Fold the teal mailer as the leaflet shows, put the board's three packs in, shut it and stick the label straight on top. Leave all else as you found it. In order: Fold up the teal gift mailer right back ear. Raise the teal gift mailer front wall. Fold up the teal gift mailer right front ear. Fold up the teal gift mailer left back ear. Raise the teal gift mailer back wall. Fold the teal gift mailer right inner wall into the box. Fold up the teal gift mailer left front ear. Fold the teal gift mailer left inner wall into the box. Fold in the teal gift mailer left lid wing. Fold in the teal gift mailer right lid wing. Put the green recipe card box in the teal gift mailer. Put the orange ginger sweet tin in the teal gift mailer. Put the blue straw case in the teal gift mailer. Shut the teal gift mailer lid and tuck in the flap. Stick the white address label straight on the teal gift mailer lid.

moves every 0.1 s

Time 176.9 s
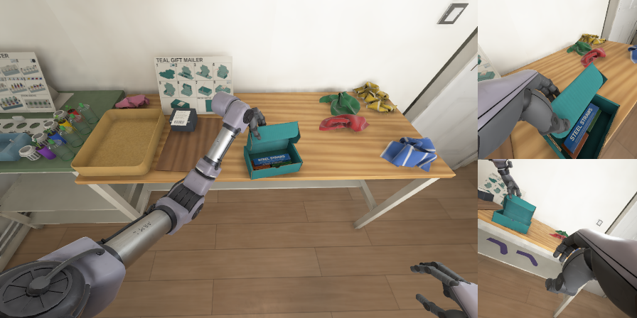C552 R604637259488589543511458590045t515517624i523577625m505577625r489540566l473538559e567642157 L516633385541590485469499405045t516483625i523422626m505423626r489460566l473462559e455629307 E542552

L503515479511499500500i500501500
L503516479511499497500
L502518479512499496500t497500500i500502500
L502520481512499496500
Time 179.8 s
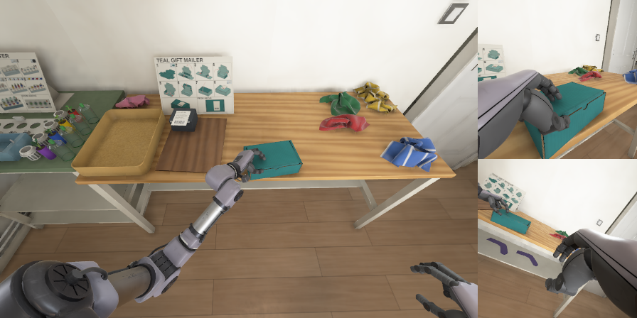C552 R604637259488589543511458590045t515517624i523577625m505577625r489540566l473538559e567642157 L517658364569570518485538409041t519478624i523426625m505418626r488458560l473461554e438656267 E542552

Lt496499500m500508499r500499497l500499498
Lt496501500i500499500r500500499
Lt496502500i500498500m500507499r500500501l500501500
Lt496502500r500501502l500501502
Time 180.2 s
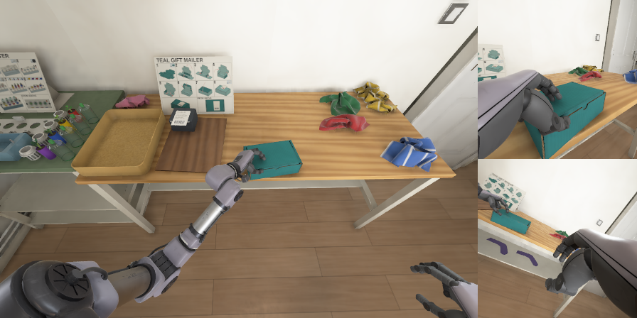C552 R604637259488589544511458590045t515517624i523577625m505577625r489540566l473538559e567642157 L517659364569570518485538409043t519480624i523425625m505418626r488458558l473461553e438656266 E542552

Lt496502501i500498500m500506500r500501503
Lm500506499r500501503l500501502
Lt498496500i500501500m500507499l500500501
Lt499497500i500501500m500505499r500500501
Lt499493499i500503500m500507499
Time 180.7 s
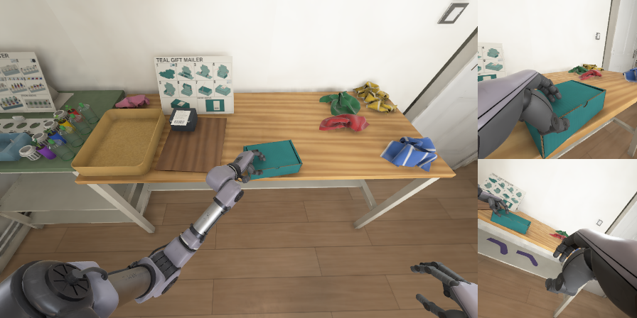C552 R604637259488589543511458590045t515517624i523577625m505577625r489540566l473538559e567642157 L517660364569570517485537408044t516481625i523425625m505421625r489459561l473462555e438656266 E542552

L500500498t500484497i500507499m500511498
L500497497t500483497m500512498r500500499
L500494495t501482496i499507499m500512498
L500489493t501486496i499507499m500509498
